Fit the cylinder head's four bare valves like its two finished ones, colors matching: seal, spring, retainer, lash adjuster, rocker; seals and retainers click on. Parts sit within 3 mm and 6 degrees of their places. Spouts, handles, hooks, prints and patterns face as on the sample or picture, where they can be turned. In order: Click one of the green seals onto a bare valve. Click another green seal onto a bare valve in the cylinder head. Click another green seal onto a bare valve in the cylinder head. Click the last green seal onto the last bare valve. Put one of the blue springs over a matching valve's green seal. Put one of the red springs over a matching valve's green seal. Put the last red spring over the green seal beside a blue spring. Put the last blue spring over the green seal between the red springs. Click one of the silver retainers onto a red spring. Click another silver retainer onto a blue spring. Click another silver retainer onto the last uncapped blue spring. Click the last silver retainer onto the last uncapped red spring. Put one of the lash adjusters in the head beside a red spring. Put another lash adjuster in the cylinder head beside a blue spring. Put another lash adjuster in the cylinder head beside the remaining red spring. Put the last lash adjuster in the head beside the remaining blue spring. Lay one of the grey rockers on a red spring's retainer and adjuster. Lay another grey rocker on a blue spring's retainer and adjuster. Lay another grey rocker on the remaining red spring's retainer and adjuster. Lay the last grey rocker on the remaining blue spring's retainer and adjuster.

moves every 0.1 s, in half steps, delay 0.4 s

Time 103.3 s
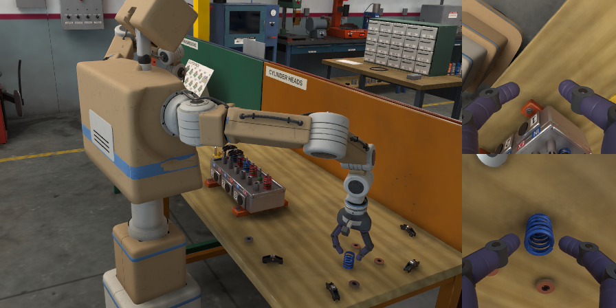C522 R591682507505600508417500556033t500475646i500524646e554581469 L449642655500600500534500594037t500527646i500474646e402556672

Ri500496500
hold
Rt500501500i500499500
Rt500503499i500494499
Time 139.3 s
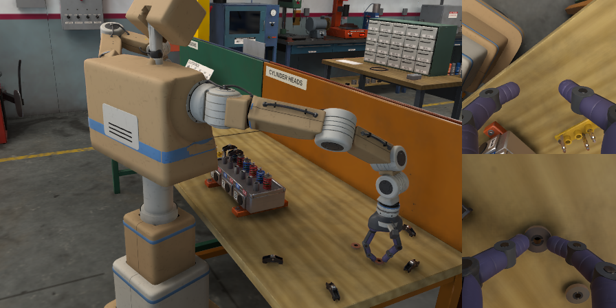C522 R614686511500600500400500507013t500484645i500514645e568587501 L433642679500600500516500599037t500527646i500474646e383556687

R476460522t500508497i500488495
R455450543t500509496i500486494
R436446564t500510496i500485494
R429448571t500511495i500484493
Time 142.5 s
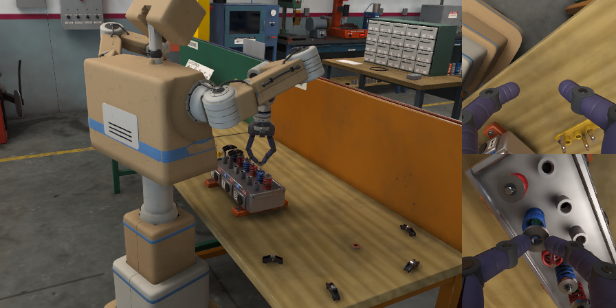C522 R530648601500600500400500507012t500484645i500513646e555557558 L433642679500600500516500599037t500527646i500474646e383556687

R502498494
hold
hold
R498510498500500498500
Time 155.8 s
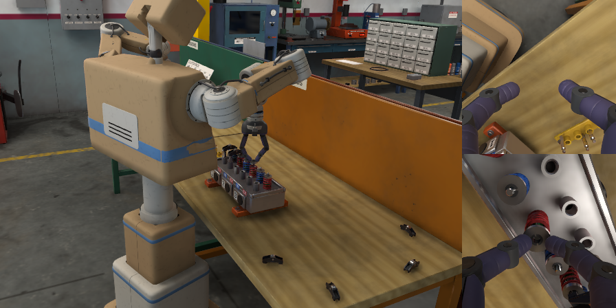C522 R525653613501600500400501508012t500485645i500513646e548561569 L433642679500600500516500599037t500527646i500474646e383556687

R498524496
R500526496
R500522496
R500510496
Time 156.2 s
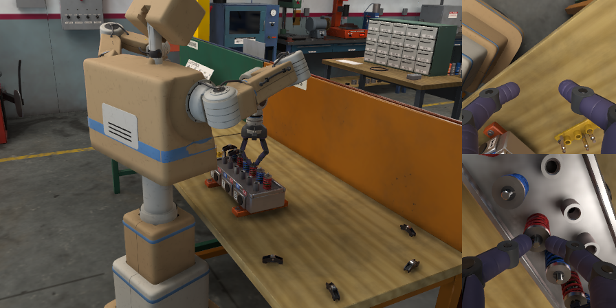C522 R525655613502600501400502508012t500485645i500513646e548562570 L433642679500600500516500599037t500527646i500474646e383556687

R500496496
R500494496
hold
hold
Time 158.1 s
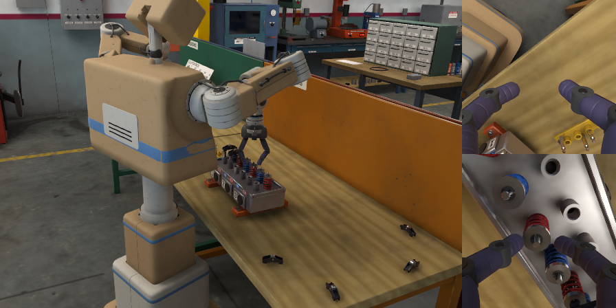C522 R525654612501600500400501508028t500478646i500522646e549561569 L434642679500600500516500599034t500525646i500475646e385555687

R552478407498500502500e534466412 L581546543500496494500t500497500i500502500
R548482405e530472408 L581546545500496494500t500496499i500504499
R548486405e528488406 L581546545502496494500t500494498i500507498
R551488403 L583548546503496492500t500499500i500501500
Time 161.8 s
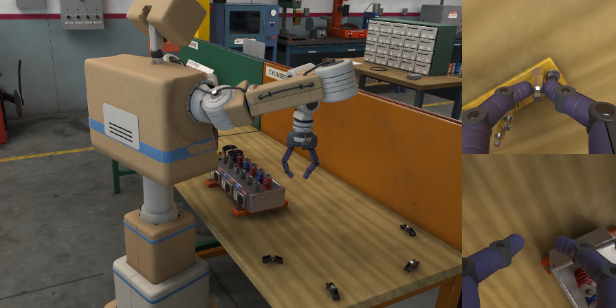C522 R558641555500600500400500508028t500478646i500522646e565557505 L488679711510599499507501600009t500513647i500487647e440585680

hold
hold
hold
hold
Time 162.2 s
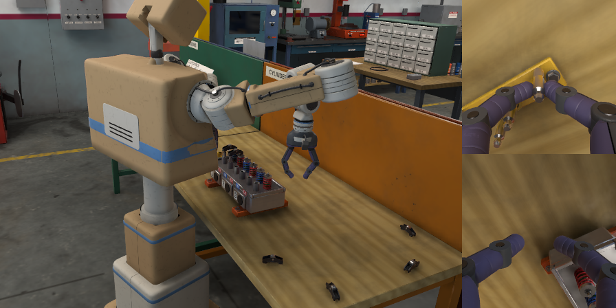C522 R558641555500600500400500508028t500478646i500522646e565557505 L488680711510599499507501600007t500512646i500488646e440585680

L494496496
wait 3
L496474498
L496450498
L494428498
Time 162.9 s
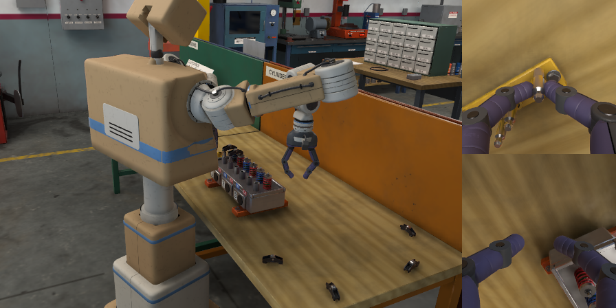C522 R558641555500600500400500508028t500478646i500522646e565557505 L488679711510599499507500600007t500512646i500488646e439585680

L494418498
L496424496
L494442498
L494468498
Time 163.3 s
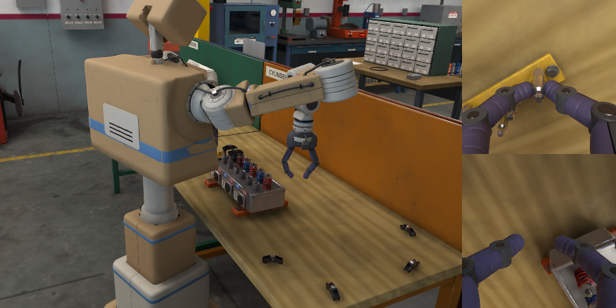C522 R558641555500600500400500508028t500478646i500522646e565557505 L488673711510599499507500600007t500512646i500488646e437578682

hold
hold
hold
hold
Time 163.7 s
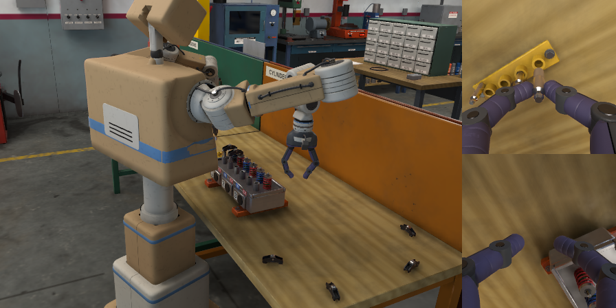C522 R558641555500600500400500508028t500478646i500522646e565557505 L487659711511599499507500600007t500512646i500488646e435570683

B500500499
B500500492
B500500480
B500500465
B501500451
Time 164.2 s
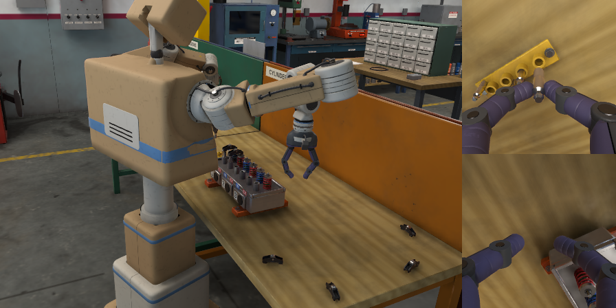C522 R558641555500600500400500508028t500478646i500522646e565557505 L487658711510599499507501600007t500512646i500488646e436570683

B501499441
B501499432
B501500428
B501500425
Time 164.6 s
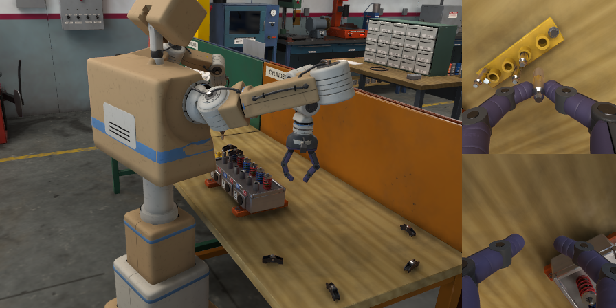C522 R556641544500600500402500518028t500478646i500522646e559557494 L501658706510599498517501599007t500512646i500488646e447570683

B500499430
B500499434
B501500444
B501500453
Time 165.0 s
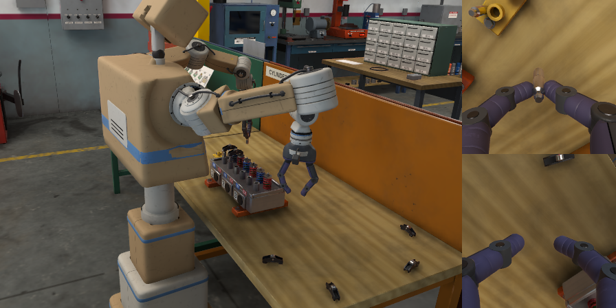C522 R550641521500600500407500538028t500478646i500522646e541557471 L530658691509599496537501593007t500512646i500488646e472570680

B500500468
B500500483
L494498502500500498500
hold
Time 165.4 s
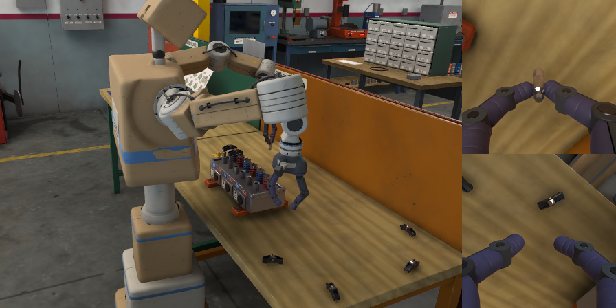C522 R541641504500600500415500553028t500478646i500522646e524557456 L551658674508599494553501585007t500512646i500488646e492570673

hold
hold
L496496498
hold
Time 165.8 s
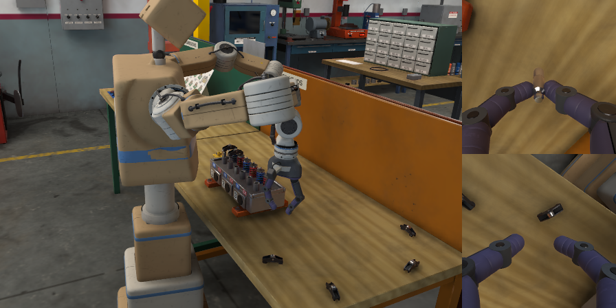C522 R539641501500600500417500556028t500478646i500522646e520557454 L554658671509599494555500583007t500512646i500488646e494570672

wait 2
L494472498
L493448487
L483444455500496500500
L471456424500492500500
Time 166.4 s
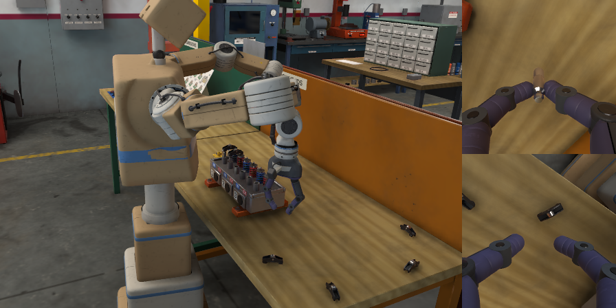C522 R539641501500600500417500556028t500478646i500522646e520557454 L554658671509599494555500583007t500512646i500488646e494570673

L466464408500492500500
L466470406500492502500
L466470402500492502500
L467472400498492500500e512480471
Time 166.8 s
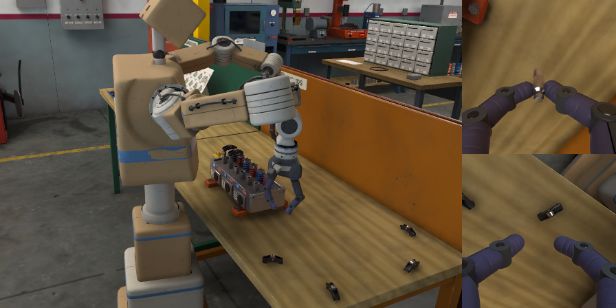C522 R539641501500600500417500556028t500478646i500522646e520557454 L551648662510599495553500585007t500512646i500488646e492563674

L466476402498492500500e513474463
L466480402498492502500e515474455
L466484402498492502500
L466484402498492500500
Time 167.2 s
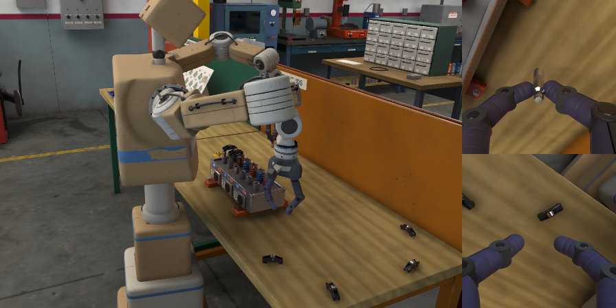C522 R539641501500600500417500556028t500478646i500522646e520557454 L544643641510599496548499588007t500512646i500488646e492559671

L466488402500492500500e516482437
L466494404500492502500e515480429
L466500404498492502500
L468508406498492500500
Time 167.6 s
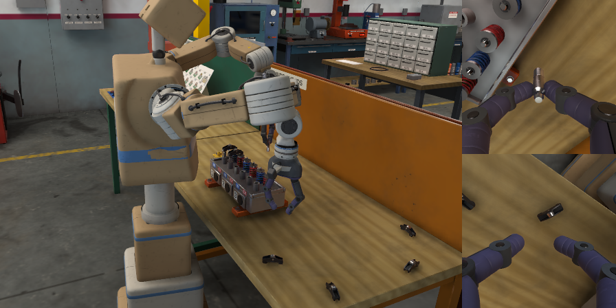C522 R539641501500600500417500556028t500478646i500522646e520557454 L538639619510599496542500591007t500512646i500488646e496555661

L468522410500494500500
L469538418500494500500
L480548443
L488550469498498500500
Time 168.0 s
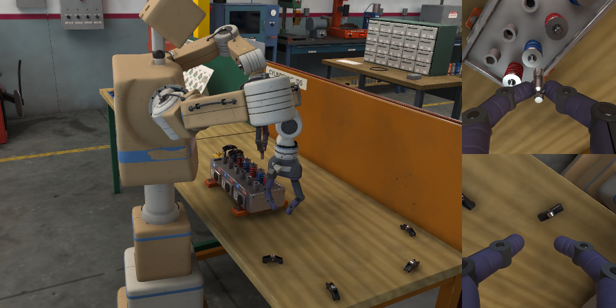C522 R539641501500600500417500556028t500478646i500522646e521557454 L531640598510599496537500593007t500512646i500488646e499553645

L493532489
hold
L496498502
hold
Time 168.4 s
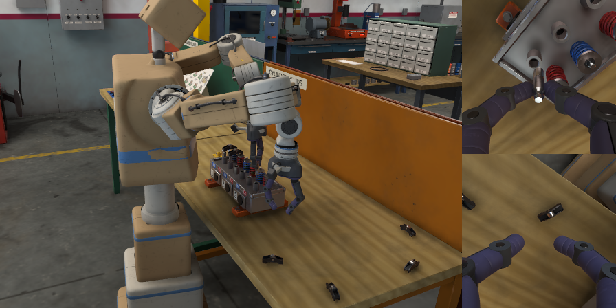C522 R539641501500600500417500556028t500478646i500522646e521557454 L527649584510599497534500594007t500512646i500488646e502560634

hold
hold
L500498502
hold
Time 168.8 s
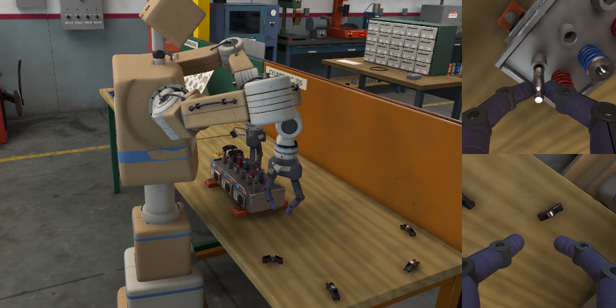C522 R539641501500600500417500556028t500478646i500522646e521557454 L527651584510599497534500594007t500512646i500488646e503561633

hold
hold
L498506504
L498516504
L498522502
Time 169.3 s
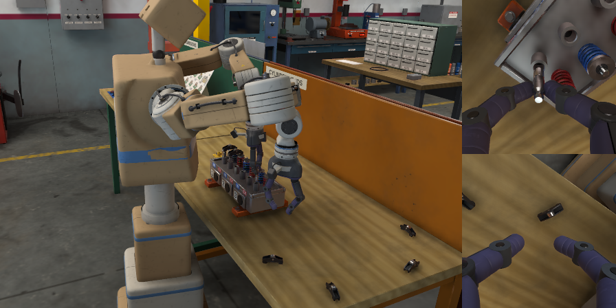C522 R539641501500600500417500556028t500478646i500522646e521557454 L527651584510599497534500594007t500512646i500488646e503561633

L496524502
L496524502
L498520502
L498510502
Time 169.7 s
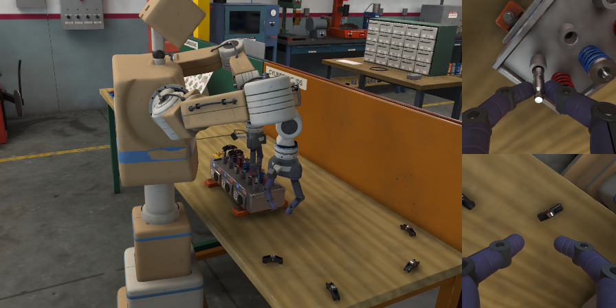C522 R539641501500600500417500556028t500478646i500522646e521557454 L527654584510599497534500594007t500512646i500488646e503564633

hold
hold
Lt500493498i500509497
Lt500498499i500503499
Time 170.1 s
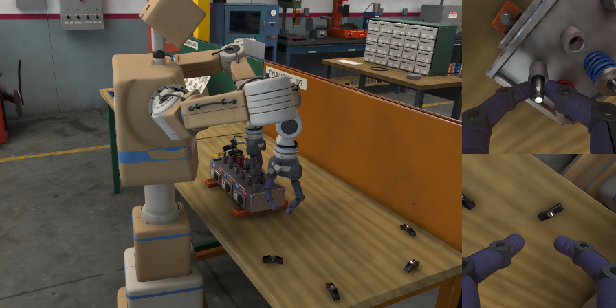C522 R539641501500600500417500556028t500478646i500522646e521557454 L527659584510599497534500594007t500512646i500488646e504567633

Lt500501500i500499500
Lt500503500i500497500
Lt500504500i500496500
hold
Lt500503500
hold
L496494502i500499500
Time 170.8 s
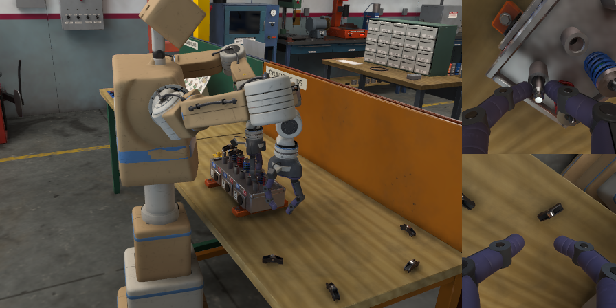C522 R539641501500600500417500556028t500478646i500522646e521557454 L527659584510599497534500594012t500515646i500486646e504567633

L498470502
L497444508t500502500i500498500e491460507
L490428529500500502500e486446529
L482426553t500501500
L477440579
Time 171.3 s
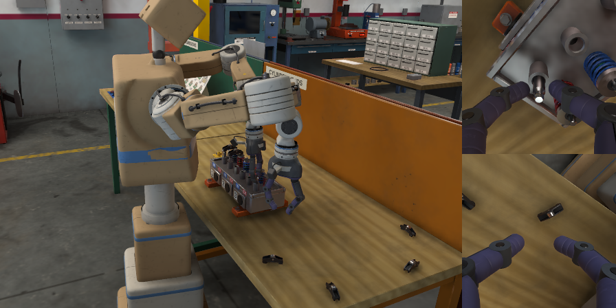C522 R539641501500600500417500556028t500478646i500522646e521557454 L527657584510599496534500594018t500518646i500483646e504565633

L474458596500498504500
L471474602502498504500e470472588
L471482604502500504500e460468582
L469488604e456478583
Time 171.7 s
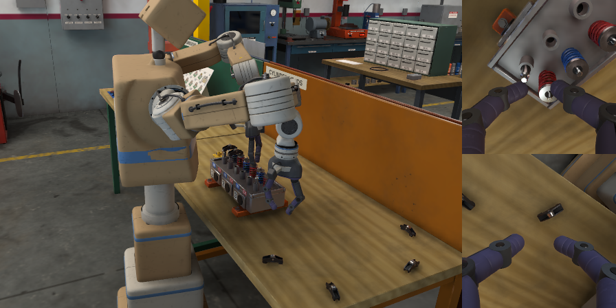C522 R539641501500600500417500556028t500478646i500522646e521557454 L525643594509599496534500594021t500519646i500482647e500555645

L469492604502500504500
L471498606
L471504606502500504500
L471508602
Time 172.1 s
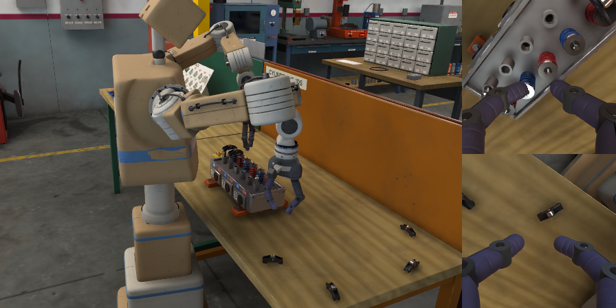C522 R539641501500600500417500556028t500478646i500522646e520557454 L519639616507600496533501594021t500519646i500482647e492549664

L471510602502500502500
L471516602504500502500e444516558
L471520602504500504500e445518550
L473526600e447528547
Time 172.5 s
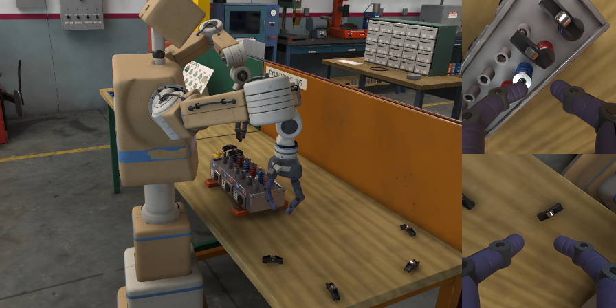C522 R539641501500600500417500556028t500478646i500522646e520557454 L513639639505600497533501594021t500519646i500482647e480551682

L474530596502500502500e447530543
L472536596e447528537
L474540592502500502500e456534531
L474546590e460544527
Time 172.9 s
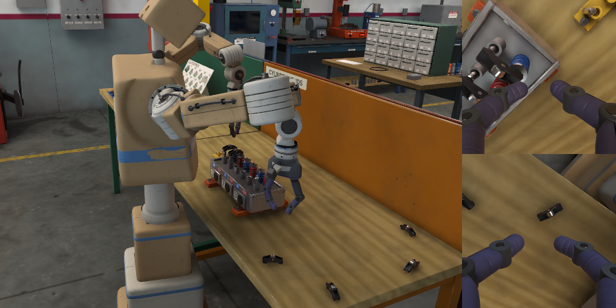C522 R539641501500600500417500556028t500478646i500522646e520557454 L508644661503600498533501594021t500519646i500482647e467556695

L474552588502500502500
L476558583
L479562577504500500500
L482562565504500500500
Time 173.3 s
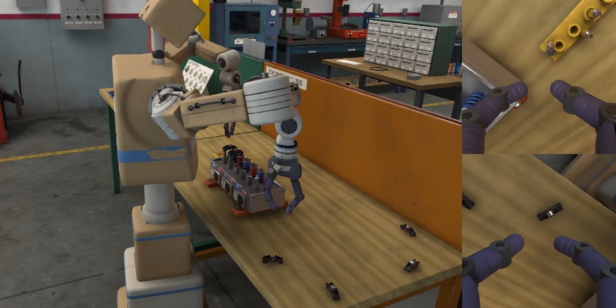C522 R539641501500600500417500556028t500478646i500522646e520557454 L502654682501600498533502594021t500519646i500482647e456564703

L485552551e498538504
L490528527502500500500e500528502
L495508508
L500498498
